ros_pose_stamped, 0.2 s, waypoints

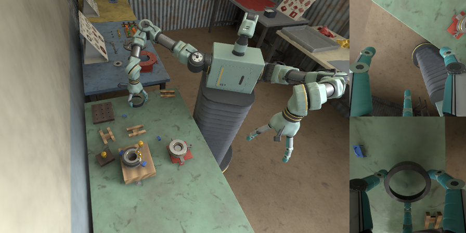R 158 -561 46, 0 0 -100, -95 32 0, 93, tips 0 -56 147, 48 27 147, -46 26 147. L 542 108 332, 0 0 -100, 0 -100 0, 142, tips 0 82 147, 71 -41 147, -71 -41 147. Base. Camera 1014 -247 928, -66 -4 -75, -15 99 7
right_pose: {position: {x: 0.1577, y: -0.5612, z: 0.0459}, orientation: {x: -0.582, y: 0.813, z: 0.000, w: 0.001}}
right_gripper: {position: 0.0934}
right_thumb: {thumb_x: 0.0000, thumb_y: -0.0559, thumb_z: 0.1466}
right_index: {index_x: 0.0478, index_y: 0.0274, index_z: 0.1468}
right_middle: {middle_x: -0.0461, middle_y: 0.0262, middle_z: 0.1467}
left_pose: {position: {x: 0.5420, y: 0.1079, z: 0.3317}, orientation: {x: -1.000, y: 0.000, z: 0.000, w: 0.001}}
left_gripper: {position: 0.1421}
left_thumb: {thumb_x: 0.0000, thumb_y: 0.0820, thumb_z: 0.1466}
left_index: {index_x: 0.0711, index_y: -0.0410, index_z: 0.1465}
left_middle: {middle_x: -0.0711, middle_y: -0.0410, middle_z: 0.1465}
base: {forward: 0.0000, left: 0.0000, turn_left: 0.000}

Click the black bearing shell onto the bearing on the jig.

right_pose: {position: {x: 0.2092, y: -0.5094, z: 0.0599}, orientation: {x: -0.582, y: 0.813, z: 0.001, w: 0.001}}
right_gripper: {position: 0.0785}
right_thumb: {thumb_x: 0.0000, thumb_y: -0.0257, thumb_z: 0.1417}
right_index: {index_x: 0.0087, index_y: 0.0047, index_z: 0.1358}
right_middle: {middle_x: -0.0074, middle_y: 0.0043, middle_z: 0.1346}
left_pose: {position: {x: 0.5426, y: 0.1077, z: 0.3313}, orientation: {x: -1.000, y: 0.000, z: 0.001, w: 0.000}}
base: {forward: 0.0001, left: 0.0001, turn_left: 0.000}
